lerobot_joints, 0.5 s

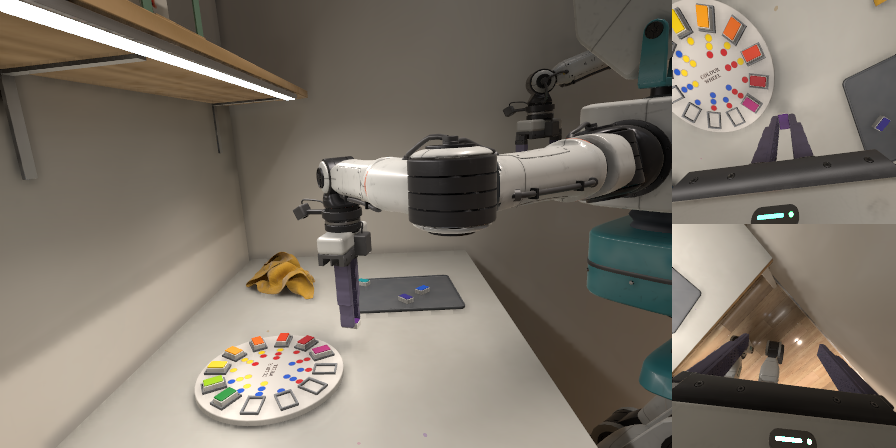R joints 152 27 -140 106 -40 71 -134, 407 -170 997, 0 0 -100, 0 -100 0, 128. L joints 75 96 -76 109 -88 89 50, 335 501 839, 0 -1 -100, 60 -80 1, 19. Torso joints 270. Camera -257 863 1165, 84 -49 -21, -52 -85 -8
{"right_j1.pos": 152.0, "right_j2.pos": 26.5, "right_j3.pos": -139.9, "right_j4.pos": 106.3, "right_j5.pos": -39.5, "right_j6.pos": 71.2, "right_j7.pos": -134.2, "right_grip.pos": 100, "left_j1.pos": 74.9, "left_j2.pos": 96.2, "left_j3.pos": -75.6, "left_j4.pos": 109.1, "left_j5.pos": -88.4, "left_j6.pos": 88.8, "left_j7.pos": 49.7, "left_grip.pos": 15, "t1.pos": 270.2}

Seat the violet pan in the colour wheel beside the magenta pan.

{"right_j1.pos": 152.1, "right_j2.pos": 26.5, "right_j3.pos": -139.8, "right_j4.pos": 106.1, "right_j5.pos": -39.5, "right_j6.pos": 71.4, "right_j7.pos": -134.3, "right_grip.pos": 100, "left_j1.pos": 76.0, "left_j2.pos": 105.4, "left_j3.pos": -79.9, "left_j4.pos": 101.2, "left_j5.pos": -86.9, "left_j6.pos": 86.0, "left_j7.pos": 46.1, "left_grip.pos": 10, "t1.pos": 268.9}
